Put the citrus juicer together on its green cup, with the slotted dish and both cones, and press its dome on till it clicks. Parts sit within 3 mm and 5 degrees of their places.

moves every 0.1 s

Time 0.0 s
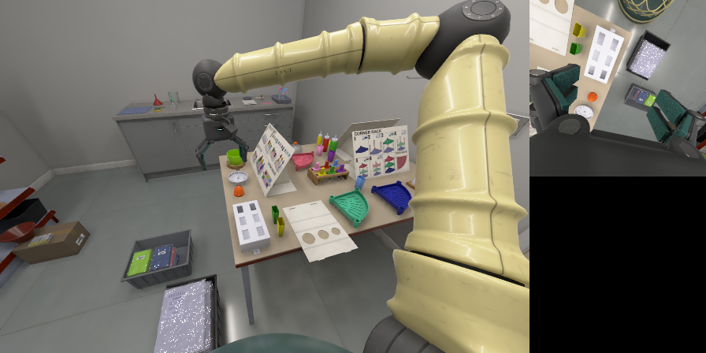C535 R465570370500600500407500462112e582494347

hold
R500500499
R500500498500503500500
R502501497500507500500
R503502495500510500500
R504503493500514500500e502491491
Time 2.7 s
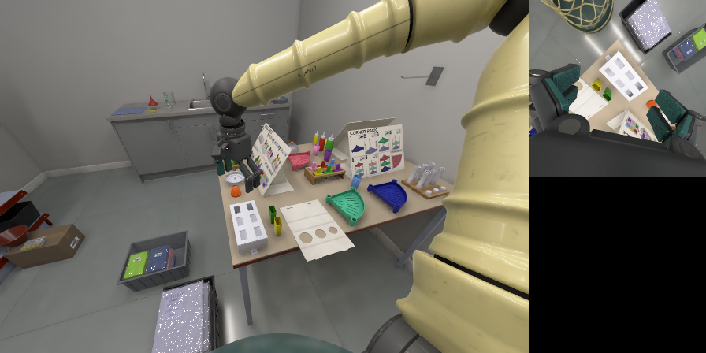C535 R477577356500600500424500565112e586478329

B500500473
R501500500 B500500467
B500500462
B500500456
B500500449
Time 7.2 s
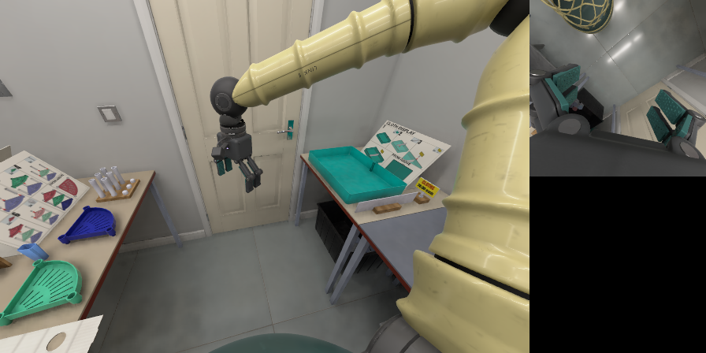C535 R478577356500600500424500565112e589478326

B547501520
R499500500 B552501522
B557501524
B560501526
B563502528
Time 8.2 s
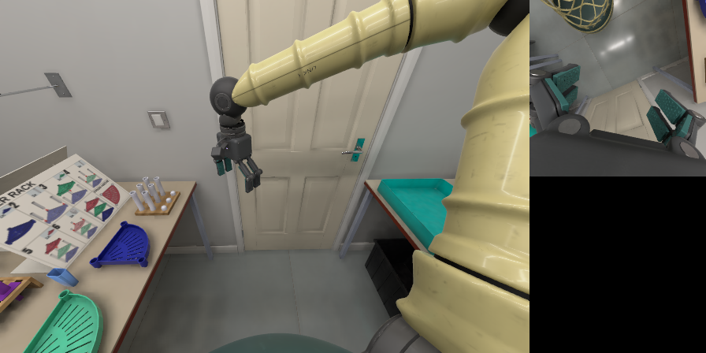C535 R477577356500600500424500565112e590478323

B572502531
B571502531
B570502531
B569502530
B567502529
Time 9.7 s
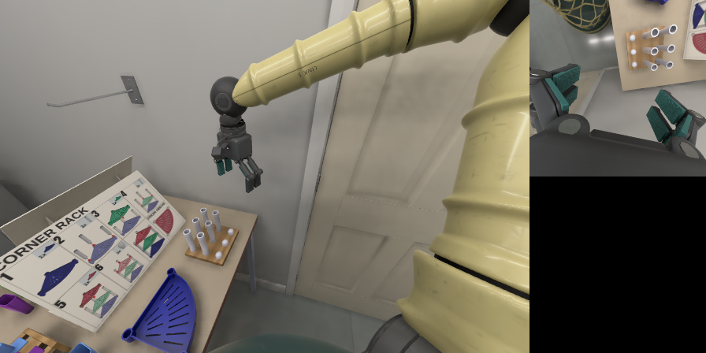C535 R478577356500600500424500565112e588478326

B516500506
B510500504
hold
B500500505
B500500510
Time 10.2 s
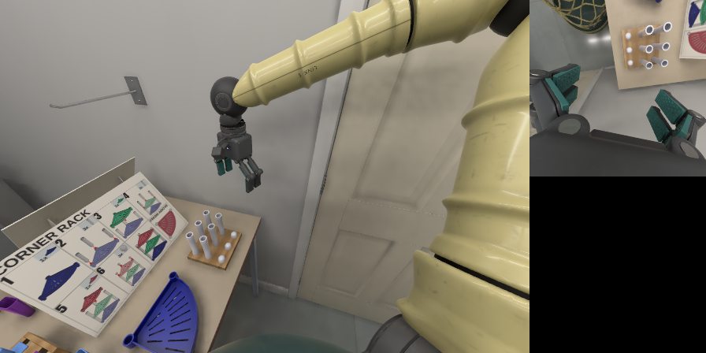C535 R478577356500600500424500565112e588478328

B500500515
B499500520
R499500500 B499500525
B500500531
R498500500 B500500536
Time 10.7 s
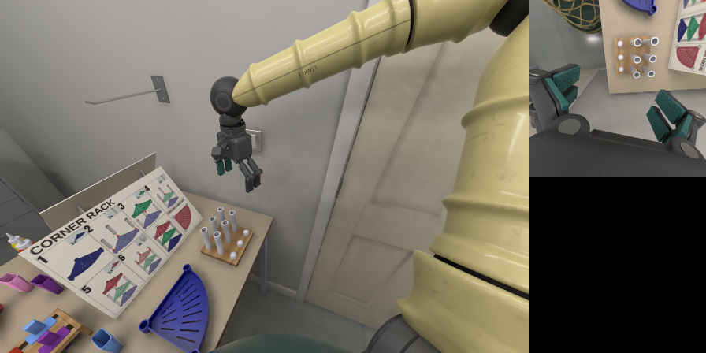C535 R477577356500600500424500565112e589478327

B500500541
R499500499 B500500546
B500500550
B500500555
R499500500 B500500559
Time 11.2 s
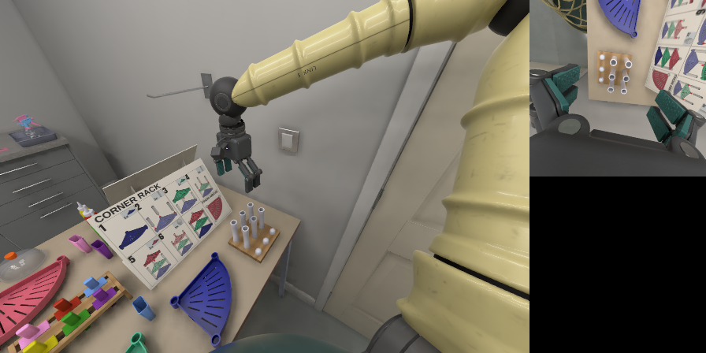C535 R477577356500600500424500565112e590478326

B500500563
B500500567
B500500570
B500501573
B500501576
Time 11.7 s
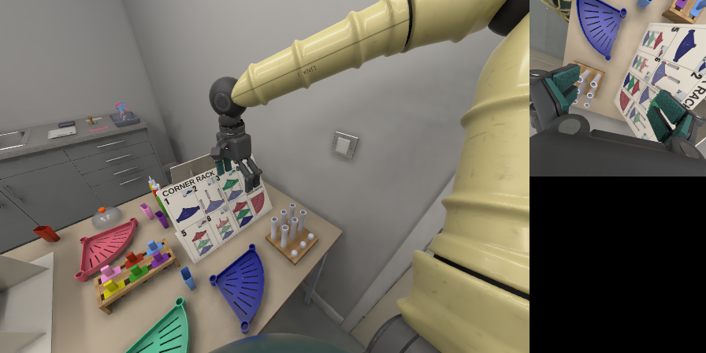C535 R477577356500600500424500565112e590478326

B499501578
B499501580
R499499499 B500501582
B500501583
B500501584
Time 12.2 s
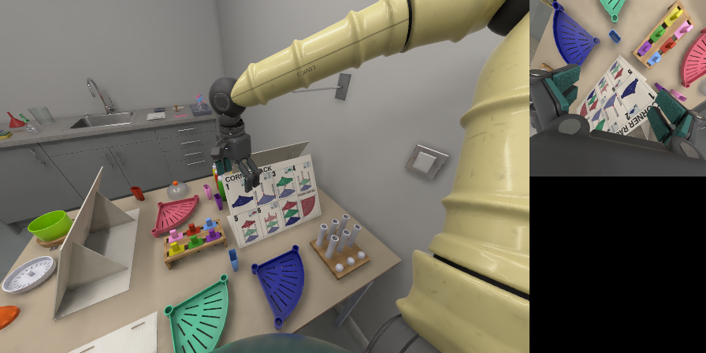C535 R477577356500600500424500565112e590478325

B500501584
B500501584
B499501584
B499501583
B500501582
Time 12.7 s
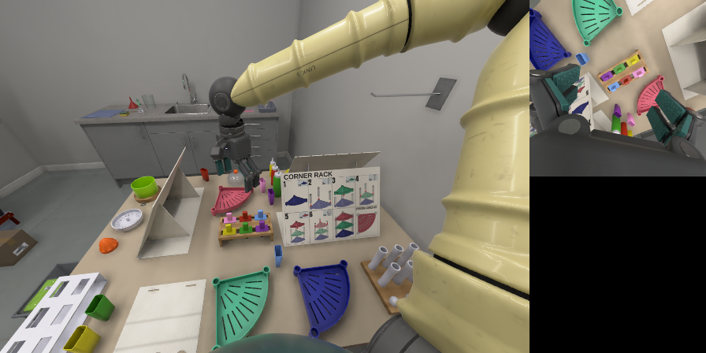C535 R477577356500600500424500565112e590478326

B500501581
B499501578
R500500499 B499501576
B499501574
B499501571
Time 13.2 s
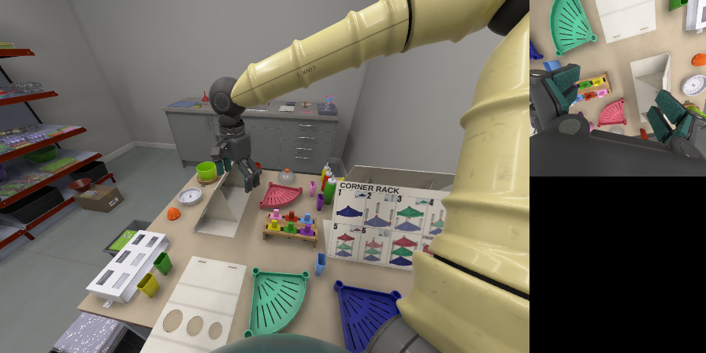C535 R477577356500600500424500565112e587478328

B500501568
B500501564
B499501560
B499501556
B499501552
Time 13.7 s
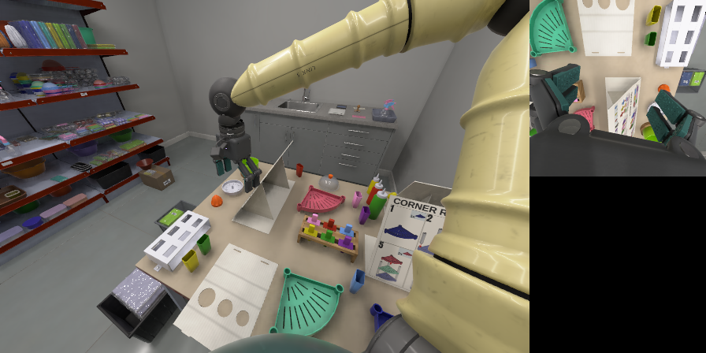C535 R477577356500600500424500565112e589478327

R500500500 B499501547
B499501542
B499501537
B500501532
R501500500 B500501527
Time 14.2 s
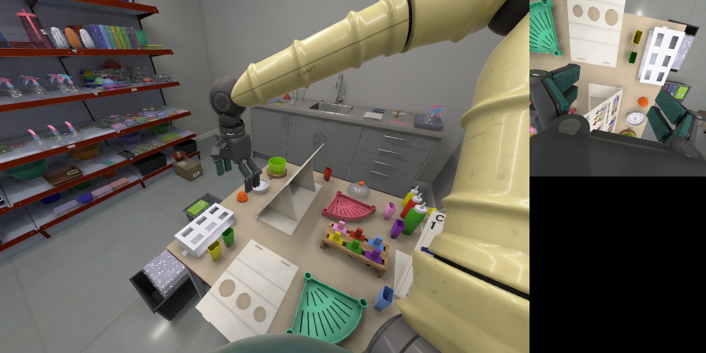C535 R477577356500600500424500565112e587478329

B499501520
B499501515
R501499499 B500501510
B500501504
hold
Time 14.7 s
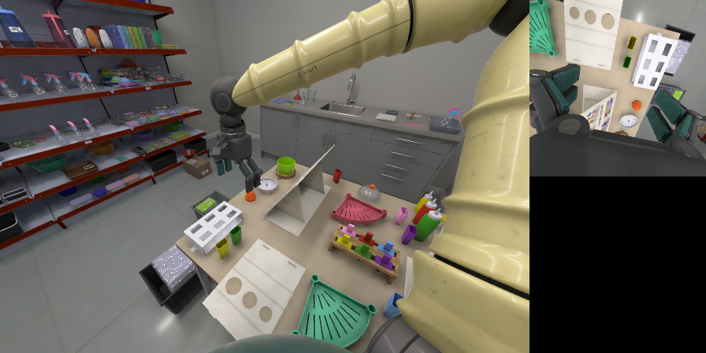C535 R478577356500600500424500565112e588478328

hold
hold
hold
R503507514500505500460 B500500500
R508514529500510500460
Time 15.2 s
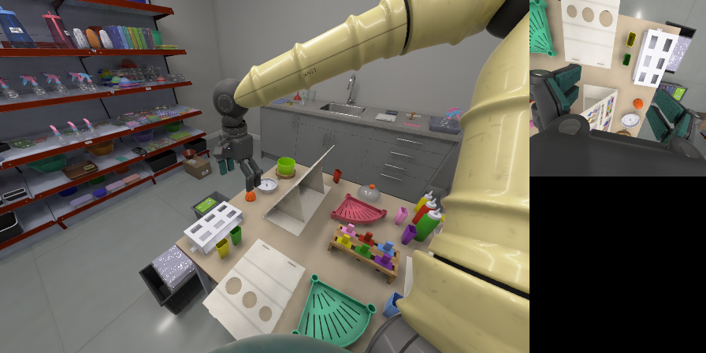C535 R478578359500600500427500568110e587479329

R511519539500511500460
R512521544500512500460
R512521546500512500467e496510514
R512522546501512500500
R512522547501511500500
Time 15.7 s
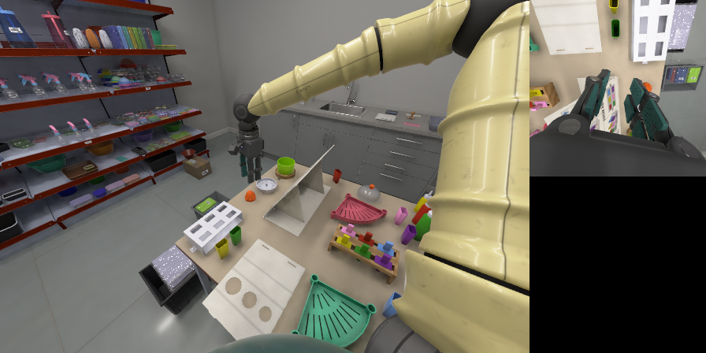C535 R485591385500600499446501584036e586485337

R513522547501511500500
R513522547501512500500
R512522547501512500500e490513516
R512522547501511500500e488513516
R512522546501511500500
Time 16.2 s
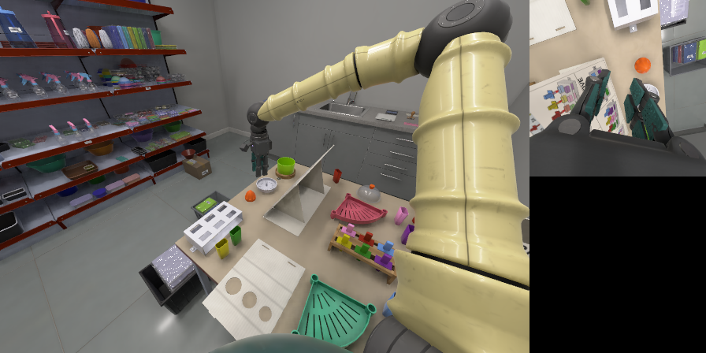C535 R492603411500600499465501594036e582494347

R512522546501512500500
R512522547501512500500
R512523547501512500500
R512525545501512500500
R511528543501511500500e484522519
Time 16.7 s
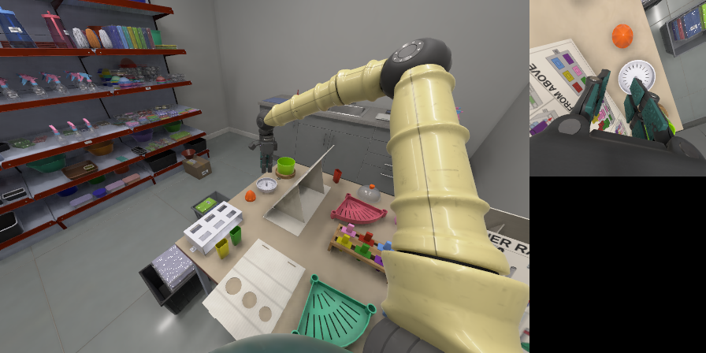C535 R499617437500600499487501599036e576506358

R510531540501511500500
R507532532502512500500
R505532523502511500500
R503529513501506500500
R501524506
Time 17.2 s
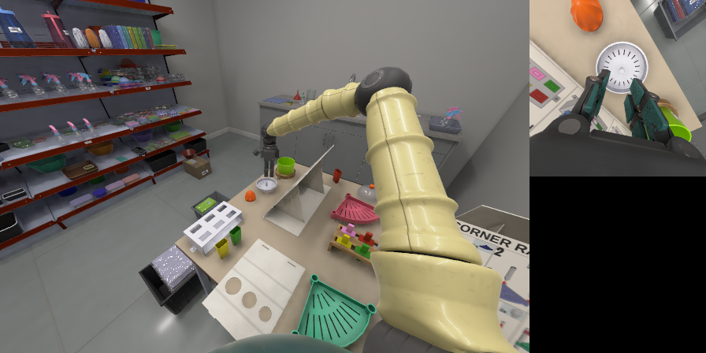C535 R503633450500600499504501600036e569518367

R499515502
R499507500
hold
R499500499
hold
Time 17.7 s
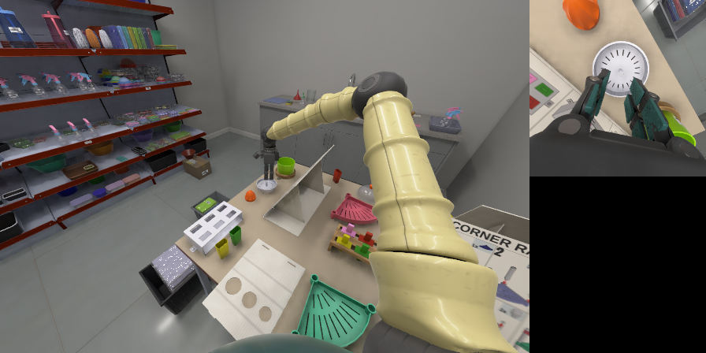C535 R503637451500600500504500600036e568521368

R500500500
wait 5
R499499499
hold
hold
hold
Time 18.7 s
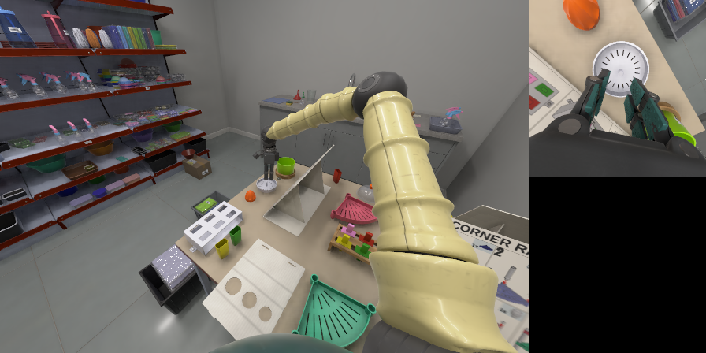C535 R503637451500600500504500600036e568521368

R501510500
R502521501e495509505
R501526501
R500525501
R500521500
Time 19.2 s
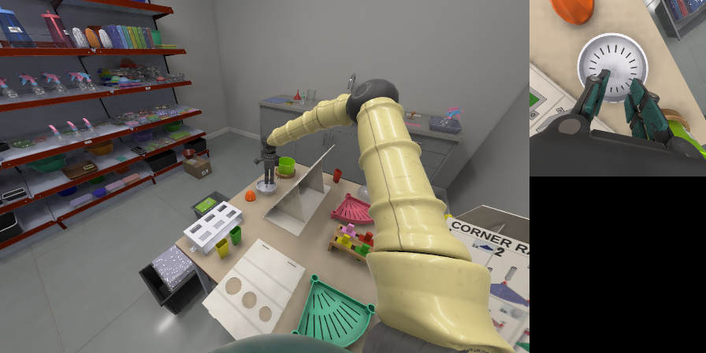C535 R503648451500600500504500600036e567526371

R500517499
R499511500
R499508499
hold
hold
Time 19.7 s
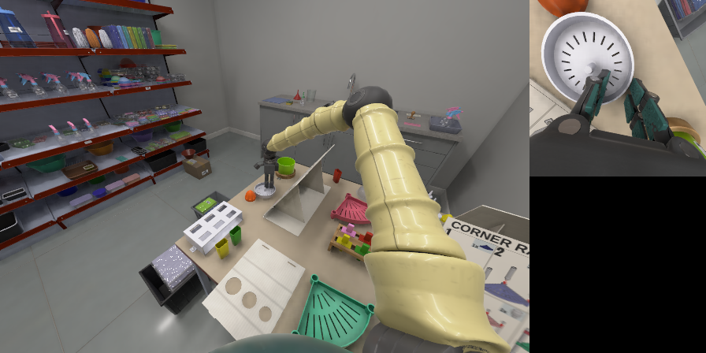C535 R503654451500600500504500600036e566529372

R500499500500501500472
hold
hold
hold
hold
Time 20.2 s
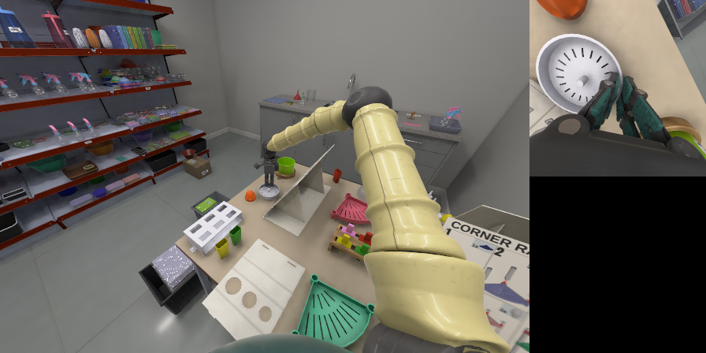C535 R503654451500600500505500600008e566529372

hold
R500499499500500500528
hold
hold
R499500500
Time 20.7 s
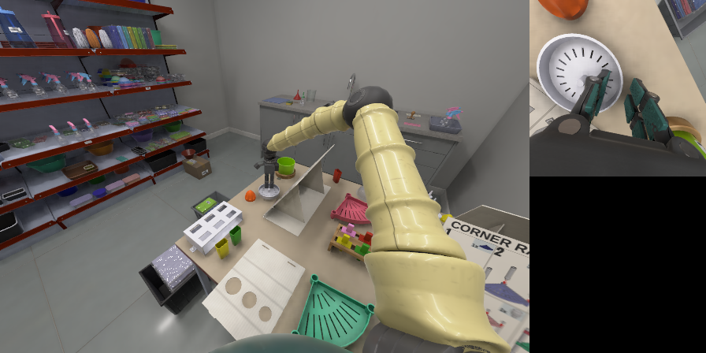C535 R503653451500600500505500600036e566529372

hold
hold
R500491499
R500476498
R499469491e505478490
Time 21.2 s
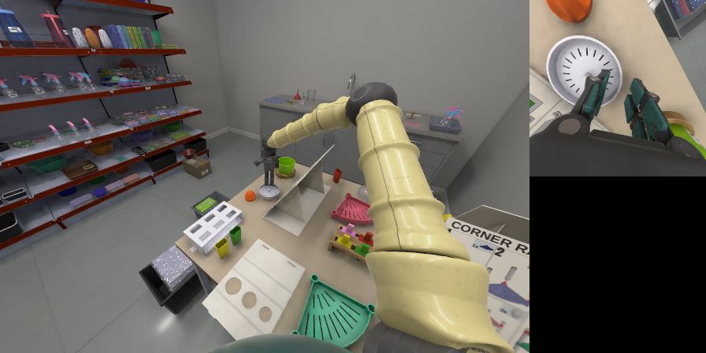C535 R503649451500600500505500600036e567527371

R498474478
R497484471
R497493473
R498499481
R499500489
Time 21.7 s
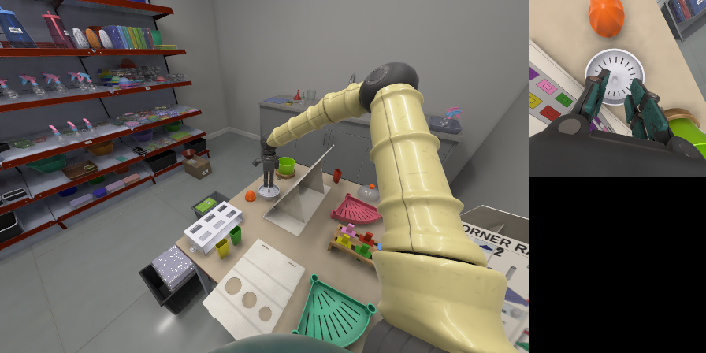C535 R502641438500600500505500600036e571516365

R499500495
R499500498
R499500499
R500500499
hold
hold
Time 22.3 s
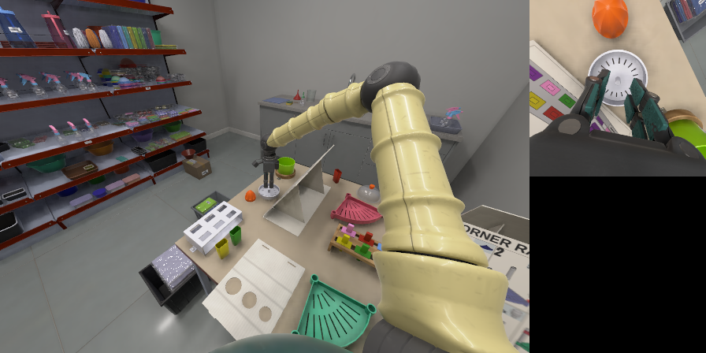C535 R502642437500600500505500600036e571516365

hold
R506499500
R512499499
R511499499
R506500499
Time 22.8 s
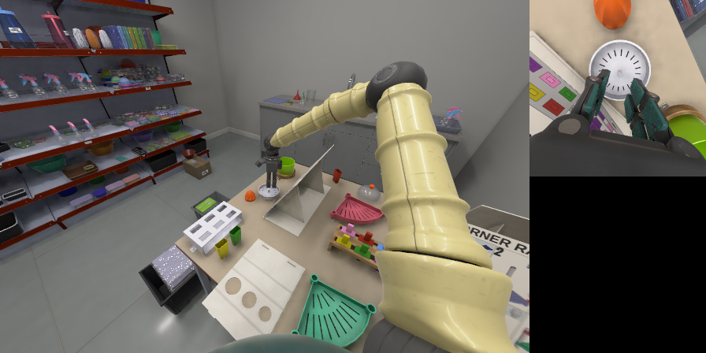C535 R506641437500600500505500600036e574516364

R502500500
hold
hold
R500500499
hold
hold
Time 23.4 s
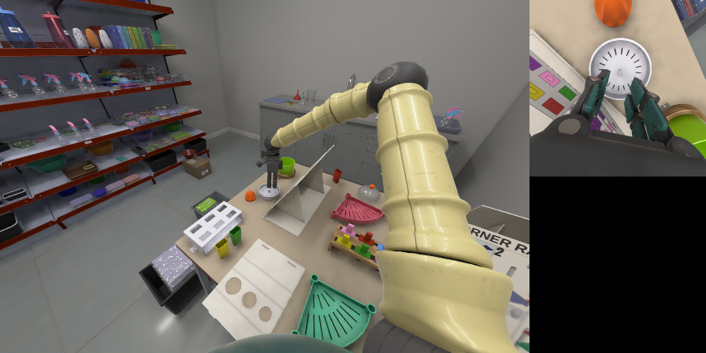C535 R507642437500600500505500600036e575516364

R500511499e495503503
R500523499
R500526500
R500521500
R500513500
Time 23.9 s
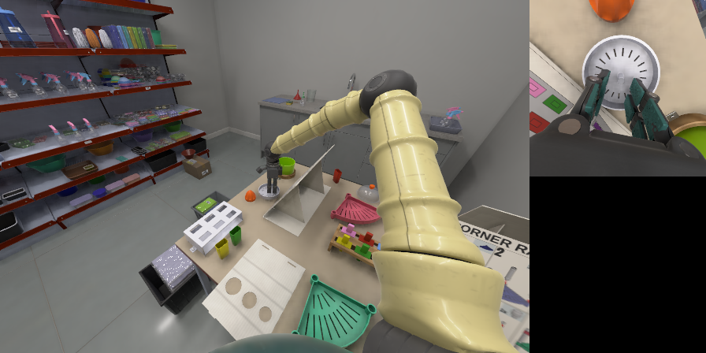C535 R507652437500600499505501600036e572520367

R500507499
hold
R500500500
R500500500501500500472
hold
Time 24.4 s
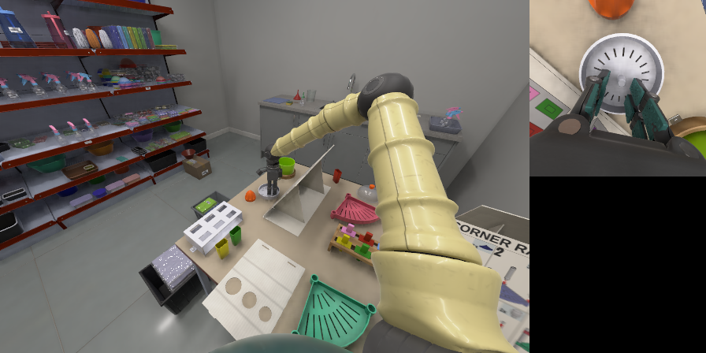C535 R507654437500600500505500600036e572521368

R499499500
hold
hold
hold
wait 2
R500484499
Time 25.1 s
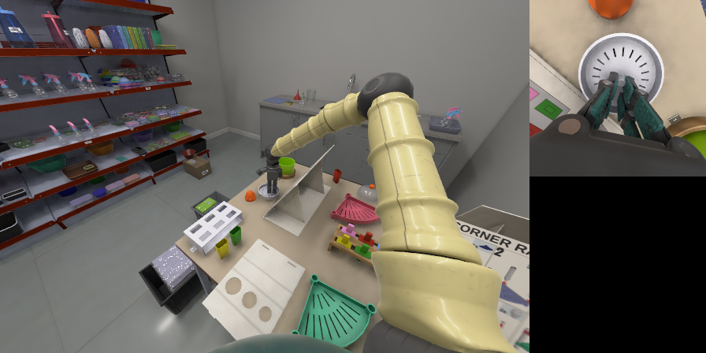C535 R507654437500600500505500600011e572521368

R500467499e505483490
R500455499e506478487
R501451501e508478486
R505451510499505500500
R512456519499511500500
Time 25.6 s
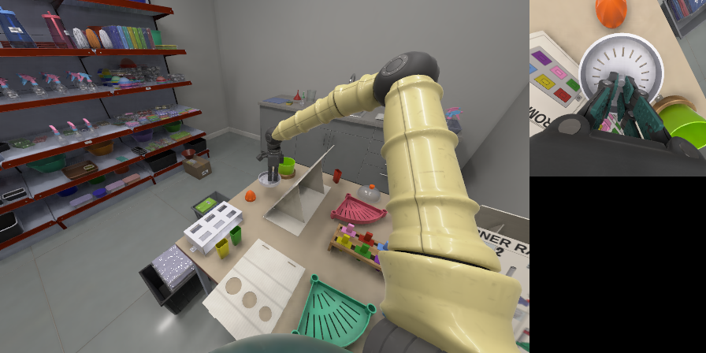C535 R508631439500600500508500600011e576511361

R519467529499513500500
R523478537500513499500
R523489538500513499500
R521495534500513500500e493510508
R518498527500513500500
